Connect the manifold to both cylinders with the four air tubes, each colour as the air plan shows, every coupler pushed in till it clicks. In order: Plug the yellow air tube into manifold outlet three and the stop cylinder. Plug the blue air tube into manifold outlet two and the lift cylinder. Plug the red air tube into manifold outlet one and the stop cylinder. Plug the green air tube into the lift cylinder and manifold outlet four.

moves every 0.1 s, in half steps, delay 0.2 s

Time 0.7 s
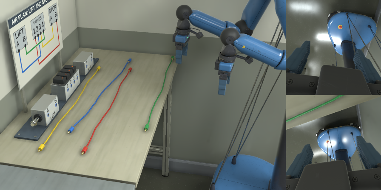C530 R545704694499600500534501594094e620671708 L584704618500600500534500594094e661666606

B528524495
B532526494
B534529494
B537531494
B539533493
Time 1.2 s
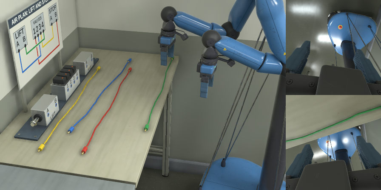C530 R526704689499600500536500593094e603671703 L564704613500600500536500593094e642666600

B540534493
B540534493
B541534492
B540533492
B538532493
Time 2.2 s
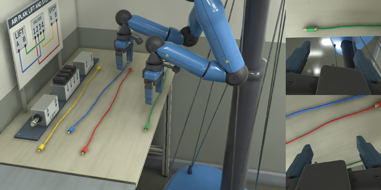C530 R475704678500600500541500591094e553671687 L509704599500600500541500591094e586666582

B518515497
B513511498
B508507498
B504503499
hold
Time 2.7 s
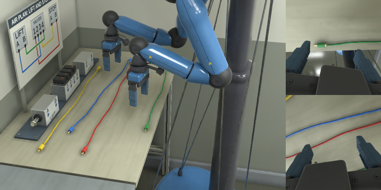C530 R462704675500600500542500591094e539671683 L495704596500600500542500591094e571666578

hold
hold
hold
R498500499
hold
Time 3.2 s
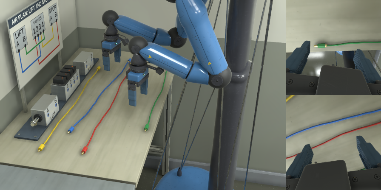C530 R462704676499600500542500591094e538671683 L495704597500600500542500591094e569666577

hold
hold
R499500504500504500500 L493500500500496500500
R497500508502508501490 L482502497498490499490
R492500514500512503500 L467502491496482502500
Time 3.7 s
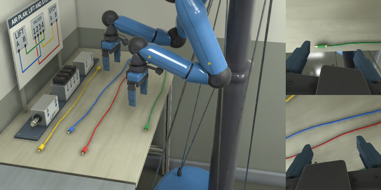C530 R462704676500600500542500591094e538671683 L495704597500600500542500591094e569666577

R488502521500518503482 L452502485495476507482
R484502526502524504500 L442504481494470508500
R485502528503526507484 L438502480493468510487
R485500528503526507500 L437500477495466511500
R486500530502526504494 L437500475497466510493
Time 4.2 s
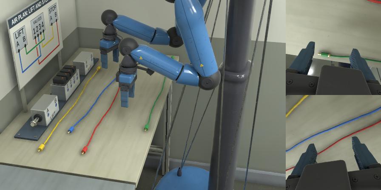C530 R459704681497600501557501582069e537671684 L482705593496600496521505598069e561671582

R485500528502526504500 L437502472499466509500
R485502528503528507493 L438502470499466509494
R485502528503528507500 L438500470498466506500
R486502527502526504495 L437500472499466504495
R485500528502526504500 L437500472498466506500
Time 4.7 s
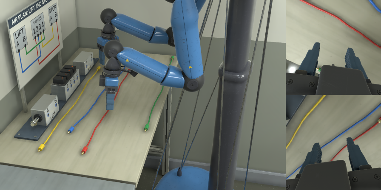C530 R455705689492600505576503564055e536670686 L465706586490599491487508599055e547675587

R486500530503526507495 L437500472497466505495
R486502530503526507500 L437500472495466507500
R486502530502526504496 L437500475494466508496
R485500528502526504500 L437502475494466508500
R485500528501526506497 L435502474494466508497
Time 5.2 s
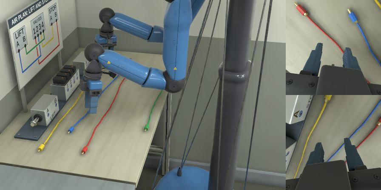C530 R451706697489599509590506543041e534669688 L446706578489598485455508589041e529678588

R486502530503526507500 L435500474496466509500
R486502530504526505500 L437500475496466509497
R487500528502526504500 L438502473497468508500
R486500527501526506496 L437502472497468508500
R485500528503528507500 L437500475497466508500
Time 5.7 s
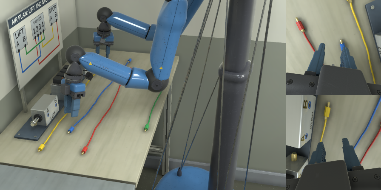C530 R447706705488598514598509519038e532668690 L428707571488596477427507568035e512676588

R486502530504528505500 L437500475497466508497
R486502530502526504500 L438502473497466508500
R486500530501526506500 L440502474494466508500
R489500526501524506500 L443500477494470508500
R491500523502520504500 L450500481497474508500
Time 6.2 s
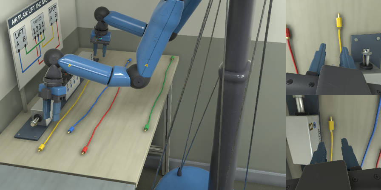C530 R443706714487597519599514493034e528666692 L411707563490595470409504541032e495672586

R493500517502514504500 L466500486499480504500
R496498509500510503500 L480500490499488502500
L491498496
hold
hold
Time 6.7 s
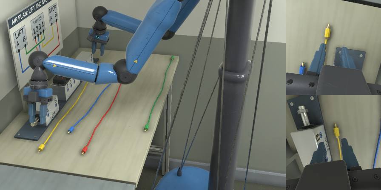C530 R441706718487597522596517478034e526665693 L400708559493594466402501522032e483666585

R500500500
R500502500500500500492 L503502500
R502508497 L508508496502498501500
R503518492 L516516492
R503532492503498500500 L520530485
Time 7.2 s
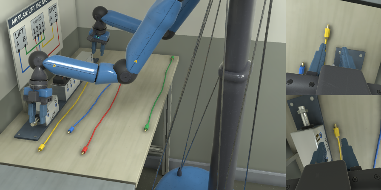C530 R441707718487597522596517478034e526665693 L400708559493594466402501522032e483666585

R502544494 L521542481500498500500
R499554502500498500500 L513552478
R494558508 L501558478
R493556513 L497558480
R493550513 L496550482
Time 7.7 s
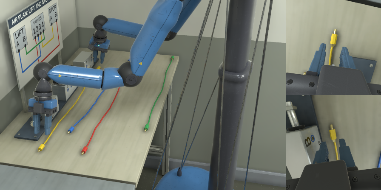C530 R441719717488597523596517480026e527665693 L405719554493594467402500520032e487669584

R494536508 L498536486
R497522505 L499522492
R500510503 L501508496
R502502501 L501500498
hold
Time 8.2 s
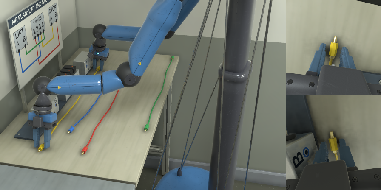C530 R439729720488597522596517480026e525664694 L404730550493594467402500521032e486668582

R500498500500500500474 L500500500499500502468
L500500500
hold
hold
hold
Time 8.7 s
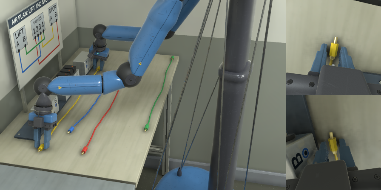C530 R439729720488597522596517480026e525664694 L404730550493594466402500521021e487668582

hold
R500500500 L500498500
R501490498500496500500 L499488504500504500500
R503474495500492500500 L502472511502508501500
R507450490501488498500 L507450517503512500500
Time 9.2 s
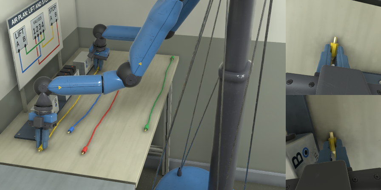C530 R439729720488597522597517480013e525664694 L404730550492594466402500521014e487668582

R512430487501482498500 L510432520502518501500
R515416489503474500500 L515416520502526504500
R516408492503470500500 L523408523504530505500
R517410490503470500500 L529408535504530505500
R518418488503470500500 L532416548501530506500
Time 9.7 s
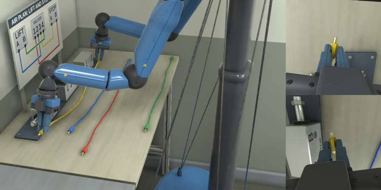C530 R442711717484596522598517498013e529667693 L406712555484594470408496538014e492671584

R518426486503468500500 L534426559501532506500
R518432486504468501500 L536432567501532506500
R519442484504468501500 L537440576503532507500
R517448483504468501500 L538448581503532507500
R514456483504470501500 L539456587501532506500
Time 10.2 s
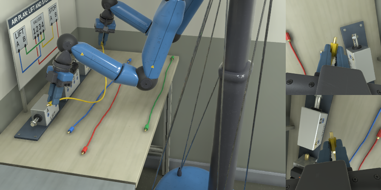C530 R447690713476595519594518528013e532668692 L416690571470593478424490564014e502674587

R514466483504470501500 L537464593501532506500
R513476482506470499500 L536476597501530506500
R510486483506470499500 L537486600502530504500
R508492481506470499500 L534492600500532503500
R508498481506470499500 L533500602500532500500
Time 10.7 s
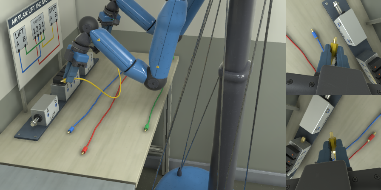C530 R451680708471594516581516556013e534669691 L426680596459591489447486583014e511676591

R506506482504470498500 L532508604501532498500
R504514483503470495500 L530514603501532498500
R500522486505470493500 L526524602501532498500
R496532485503468492500 L522534604501534498500
R493542485504466491500 L515544599501534496500
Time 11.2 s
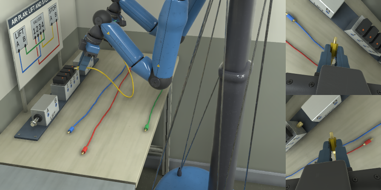C530 R453682704469594512562511578013e537670690 L435681624458591502474486596014e516677594

R488552489504466491500 L510554593501534496500
R481564492503466492500 L500566586501534498500
R476570493502468494500 L493574576503534500500
R473572496502474494500 L485576558504528498500
R473570500502482494500 L482574546502522497500
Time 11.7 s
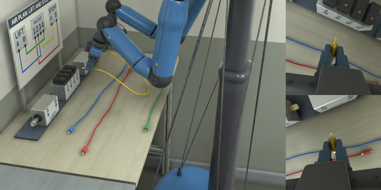C530 R449697700475597506534503594013e537671690 L438696649462591514506487599014e517677596

R472566502501488496500 L478570534501514496500
R473562503500494497500 L477566523501506496500
R478546504500498497500 L482552514502502497500
R486528502500498497500 L487532511501502498500
R494512501500500497500 L495516504
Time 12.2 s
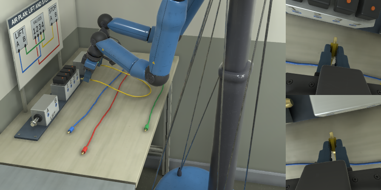C530 R441716701479598503521501598013e533669690 L433715659468593520520485597014e514676599

hold
R503500500500500500500
L500498500
hold
hold
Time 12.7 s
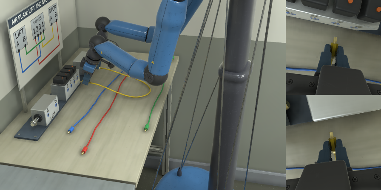C530 R440718701481598503520501598013e531667691 L432718660469593521520485597014e512676600

R491498506 L490502500500500497500
R481498509 L481502499
R477498511 L477500498
R477498508 L476500500
R481500506 L479500502
R482498504 L480498503
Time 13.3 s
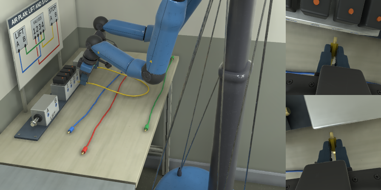C530 R437718702481598503520501598013e527666692 L428719660470593521520485597014e510675601

R483498503 L483500503
R479498505 L483500503
R477500505 L478500504
R474500506 L474500506
R473500507 L474500506
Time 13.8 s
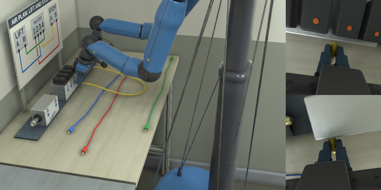C530 R433718703481598502520501598013e522663692 L424719661470593521520485597014e506674603

R470500508 L470500508
R474500506 L474500506
R477500505
R485500504 L485500504
R494500501 L494500501
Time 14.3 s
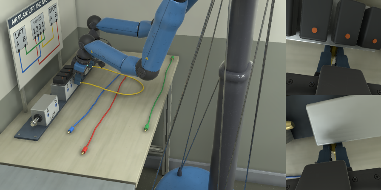C530 R431718704483599502520501598013e519660693 L422719661472594520520485597014e503673605

R502500501 L502500501
R506500499 L506500499
L506500499
hold
hold
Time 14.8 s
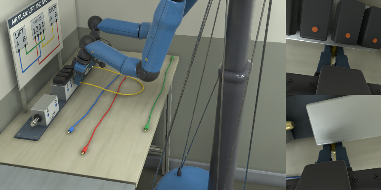C530 R431718704481598502520502598013e522662693 L422719661470593521520485597014e505674604

R506500499500500500518 L506498499498500499518
R506500499
hold
hold
hold
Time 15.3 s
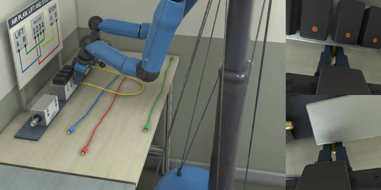C530 R431718704480598503520501598013e522663692 L422719661470593520520485597014e505674604

hold
R500492500 L501494498
R501482498500502500500 L503484495500498500500
R510468503500510500500 L509470487500494500500
R520452510503518500500 L517454476498488499500
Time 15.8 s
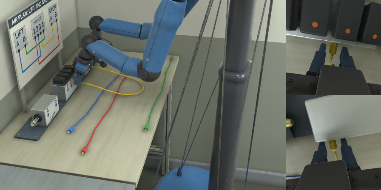C530 R432717704480598503520501598031e523663692 L423718661470593520520485597032e506674603

R530454516504524501500 L521454461498478499500
R534470522503532502500 L520470445498470499500
R535486530502536501500 L515486434497468498500
R534494532503536500500 L511494437497468498500
R534500532504536501500 L510498438497468498500
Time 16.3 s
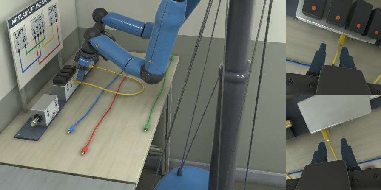C530 R438708707481598508539500592031e527666692 L427709652468594514504486599032e510675600

R534500532503536502500 L510498438497468498500
R535502530503536502500 L507498439497468498500
R535502530504536501500 L509500440497468498500
R534504532504536501500 L506502440497468498500
R534504532503536502500 L503504441497468498500
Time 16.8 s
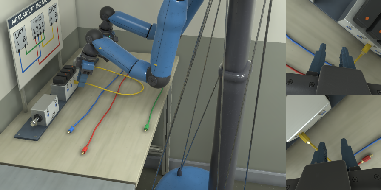C530 R447707716483597517568499573031e534669693 L430708634467594502473489596032e515677595

R535506530503536500500 L502506442495468497500
R533506529503536500500 L501506444495468497500
R533506529503534502500 L500506446497468498500
R536508528504534501500 L501508444497468498500
R536510528504536501500 L499508443496470499500
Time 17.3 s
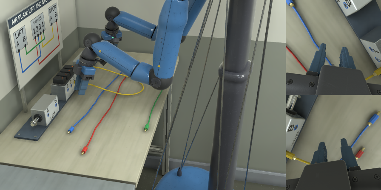C530 R457708724490596525589497545031e539671693 L431709618471595489445493583032e517677593

R533510529503536502500 L498508444496470499500
R533510529503536502500 L498508444497468498500
R535508527504536501500 L497508446497468498500
R535510527504536501500 L497510446497468498500
R535510527502536501500 L497510446497468498500
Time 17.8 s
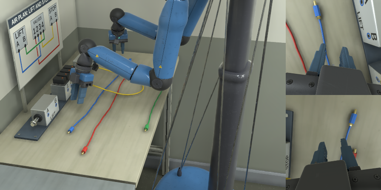C530 R467711732498595530599498512031e543673694 L430711602478595479422496563032e516677592

R533510526502534501500 L497510449497470498500
R531510525504532501500 L498510454496474499500
R525508520504526501500 L497506463496478499500
R515504513502516501500 L499504474498484499500
R508502506500508500500 L499502487
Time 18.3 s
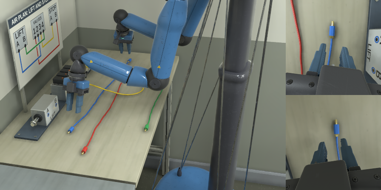C530 R476714740508594532598500478031e546673695 L429714588487595471407499537032e513677591

L501500496500498500500
hold
hold
R500508503 L500508497
R500518503 L499520494
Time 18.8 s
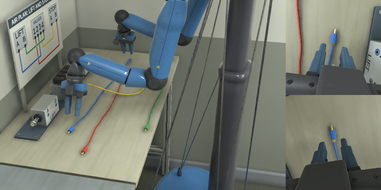C530 R479715741510594532595500470031e547674696 L429715584490595469405500530032e512676591

R501534506 L496534492
R502546511 L495546489
R503548512 L495548487
R503544512 L495544487
R503532510 L497532490
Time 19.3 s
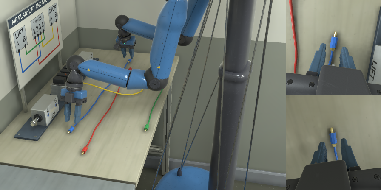C530 R479723743510594532595500470031e547674696 L428724582490595469405500530032e512676590

R503518507 L499518494
R502508504 L500508497
hold
hold
R500498500500500500468 L500498500500500500468
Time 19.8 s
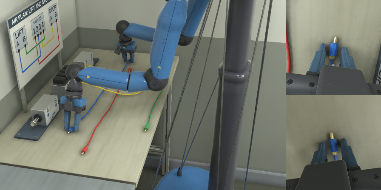C530 R480730745510594532595500470031e548674696 L427730580490595469405500530032e512676590

hold
hold
hold
hold
hold
R501500498
